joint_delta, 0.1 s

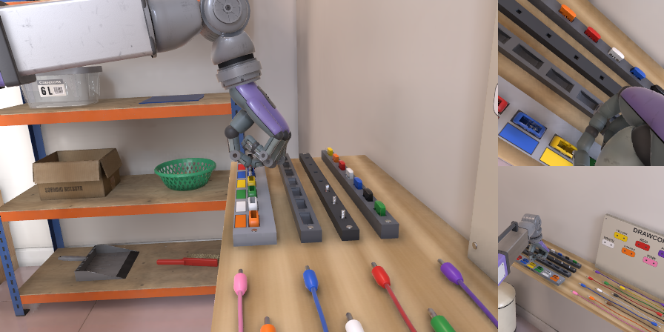R joints -30 96 138 -7 -83 21, 607 320 38, -38 -9 -92, 91 13 -38, 0, tips 18 40 104, 20 52 102, 7 33 78, -8 30 70, -17 31 63. Torso joints 501. Base. Camera 740 -242 212, -22 94 -28, 98 21 -5

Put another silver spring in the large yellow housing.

R500500501500498502500t500503499i500498499r500500498l501500501 B500500500
